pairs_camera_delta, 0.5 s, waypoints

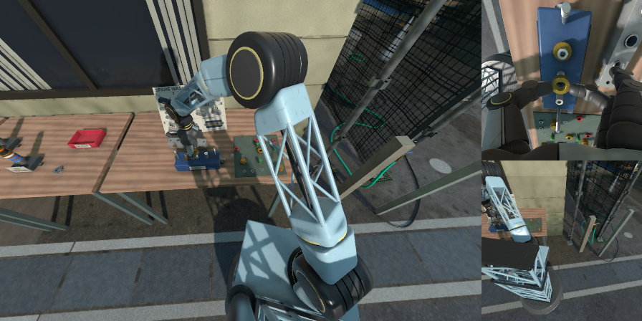R -249 -51 876, 0 58 81, -7 -81 58, 27, tips 0 -28 158, 30 95 176, 0 22 160, -30 108 171. Base. Camera 1626, 0 -57 -82

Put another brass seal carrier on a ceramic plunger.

position x=+0 y=+14 z=+20 grip=-14 thumb thumb_x=+0 thumb_y=+11 thumb_z=-5 index index_x=+0 index_y=+0 index_z=+0 middle middle_x=+0 middle_y=-16 middle_z=-8 ring ring_x=+0 ring_y=+1 ring_z=+0 | base forward=+0 left=+0 turn_left=+0.0
